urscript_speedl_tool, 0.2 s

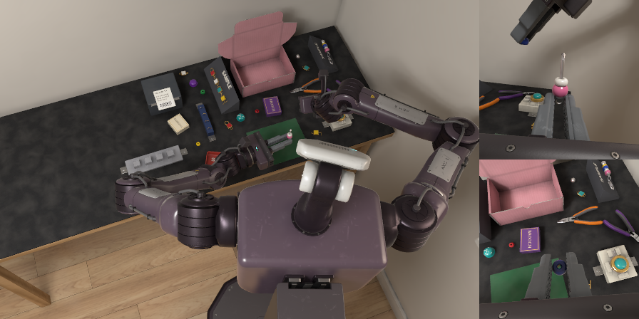R 248 1305 866, -10 76 64, 99 -1 17, 17. L 177 1379 759, 91 -4 42, 42 0 -91, 11. Base. Camera 1521, 2 90 45, 100 -2 0

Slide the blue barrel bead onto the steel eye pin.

speedl(in_tool([-0.100, -0.110, -0.185, 0.22, 0.00, -0.20]), a=5) # right
rq_move(225) # right
speedl(in_tool([0.000, 0.000, 0.000, 0.00, 0.00, 0.00]), a=5) # left
rq_move(255) # left
set_base([0.000, 0.000, 0.00])
